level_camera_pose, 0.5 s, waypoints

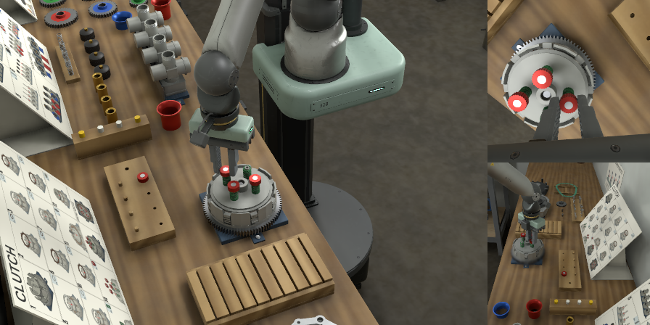R -79 914 968, 0 100 0, -95 0 30, 21. Base. Camera 1024, -3 68 73, 100 5 0
R480729492500600500405500530021 B500500500

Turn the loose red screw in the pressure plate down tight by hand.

R480729492500600501490499600000
